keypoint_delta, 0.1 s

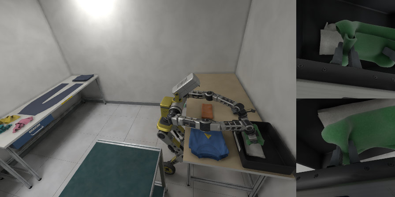R 727 985 744, 47 88 -2, 24 -11 97, 15. L 771 982 886, 39 83 -39, -41 -22 -88, 14. Base. Camera 1913, -7 54 84, 99 13 0

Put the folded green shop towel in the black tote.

R503513497500500506498501496 L502513498503500504500498496 B500500500
